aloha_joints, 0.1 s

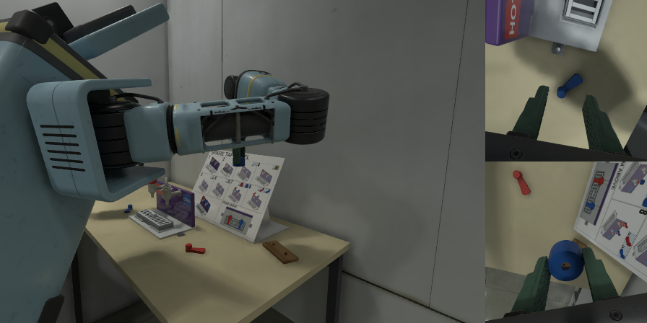R joints 130 61 -81 111 101 -106 -42, 457 -314 275, 0 -1 -100, 100 7 0, 36. L joints 118 37 -90 90 90 -90 -61, 558 199 142, -1 1 -100, -91 41 2, 40. Torso joints 377. Base. Camera -263 -608 376, 92 36 -14, 37 -93 1
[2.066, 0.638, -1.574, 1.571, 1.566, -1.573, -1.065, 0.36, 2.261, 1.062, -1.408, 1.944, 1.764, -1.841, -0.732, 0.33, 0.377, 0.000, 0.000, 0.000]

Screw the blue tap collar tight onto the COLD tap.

[2.014, 0.675, -1.588, 1.545, 1.531, -1.517, -0.725, 0.36, 2.271, 0.958, -1.372, 2.002, 1.824, -1.846, -0.957, 0.21, 0.378, 0.000, 0.000, 0.000]
